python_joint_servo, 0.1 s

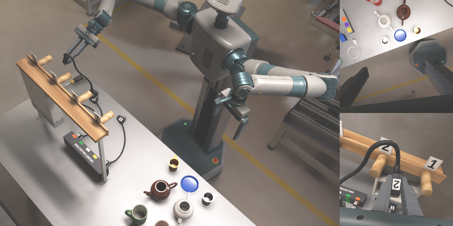R joints 87 64 -78 117 47 -53 41, 739 -310 519, 86 20 -47, 32 -93 18, 19. L joints 8 123 14 116 129 -93 29, 376 453 622, 0 0 -100, 0 -100 0, 128. Torso joints 883. Base. Camera 1119 923 1773, -40 -44 -80, -82 56 10
right.servo_j([1.510, 1.110, -1.368, 2.037, 0.823, -0.922, 0.717])
right.gripper.move(0.019)
left.servo_j([0.137, 2.144, 0.244, 2.027, 2.253, -1.631, 0.512])
left.gripper.move(0.128)
torso.move(0.883)
base.move(0.000, 0.000, 0.000)

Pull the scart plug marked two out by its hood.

right.servo_j([1.510, 1.034, -1.390, 1.916, 0.802, -0.881, 0.718])
right.gripper.move(0.000)
left.servo_j([0.138, 2.145, 0.244, 2.026, 2.255, -1.633, 0.511])
torso.move(0.882)
